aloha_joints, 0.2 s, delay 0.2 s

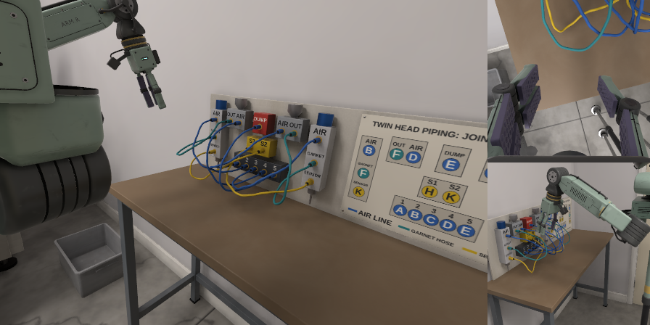R joints -102 104 55 101 -115 -100 5, 568 307 299, 33 -9 -94, -26 -97 0, 66. Torso joints 615. Base. Camera 166 -353 353, 76 58 -29, 63 -77 8
[-1.788, 1.809, 0.967, 1.759, -2.005, -1.742, 0.095, 0.55, 0.615, 0.000, 0.000, 0.000]

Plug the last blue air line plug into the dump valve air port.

[-1.792, 1.808, 0.968, 1.759, -2.005, -1.743, 0.099, 0.55, 0.616, 0.000, 0.000, 0.000]
